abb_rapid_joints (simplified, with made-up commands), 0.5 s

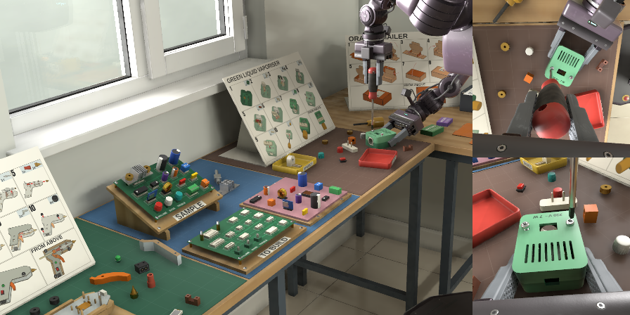R joints 61 46 -121 84 13 25 -125, 454 -67 758, 20 87 -45, 97 -23 -1, 66. L joints 119 -6 -130 85 -49 32 -80, 488 -47 954, -1 0 -100, -99 -13 1, 33. Torso joints 743. Base. Camera -827 1508 1478, 75 -56 -36, -62 -78 -6
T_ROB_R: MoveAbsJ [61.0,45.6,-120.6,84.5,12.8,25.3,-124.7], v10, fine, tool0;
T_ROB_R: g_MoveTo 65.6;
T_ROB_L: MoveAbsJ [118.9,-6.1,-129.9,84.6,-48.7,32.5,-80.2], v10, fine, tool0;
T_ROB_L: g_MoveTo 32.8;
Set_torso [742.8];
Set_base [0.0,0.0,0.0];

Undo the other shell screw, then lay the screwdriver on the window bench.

T_ROB_R: g_MoveTo 55.8;
T_ROB_L: MoveAbsJ [120.0,-6.7,-130.7,85.5,-47.3,33.0,-118.3], v10, fine, tool0;
T_ROB_L: g_MoveTo 23.0;
Set_base [-0.1,0.1,0.0];
